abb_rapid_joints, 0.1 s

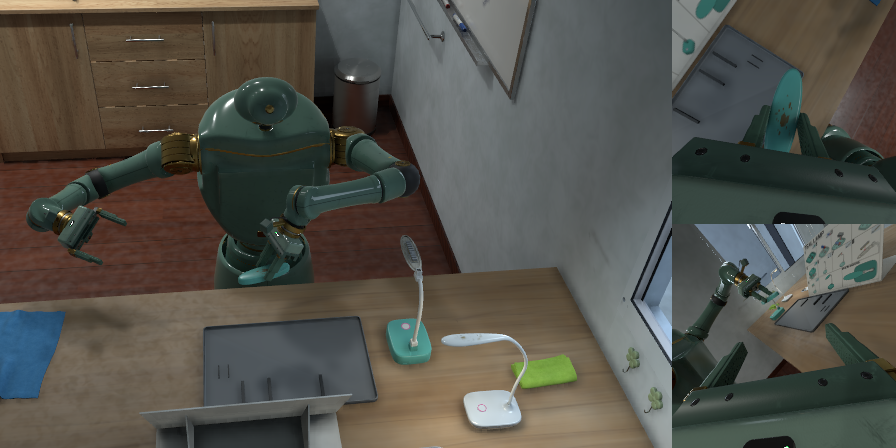R joints -17 50 57 108 -64 94 -72, 405 -424 193, 51 85 -7, 77 -50 -40, 110. L joints 125 23 -91 96 -97 75 -18, 568 -32 207, 18 -48 -86, -95 -32 -1, 39. Torso joints 148. Base. Camera 1945 -119 1494, -76 14 -63, 15 99 5
T_ROB_R: MoveAbsJ [-16.8,50.3,56.8,107.9,-64.4,93.6,-72.2], vmax, fine, tool0;
T_ROB_R: g_MoveTo 110.0;
T_ROB_L: MoveAbsJ [125.2,22.6,-90.8,95.5,-97.2,74.5,-18.4], vmax, fine, tool0;
T_ROB_L: g_MoveTo 38.8;
Set_torso [148.4];
Set_base [0.0,0.0,0.0];

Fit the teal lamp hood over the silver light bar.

T_ROB_L: MoveAbsJ [131.0,28.3,-90.2,103.1,-99.0,78.4,-6.3], vmax, fine, tool0;
T_ROB_L: g_MoveTo 26.2;
Set_base [-0.1,0.0,0.0];
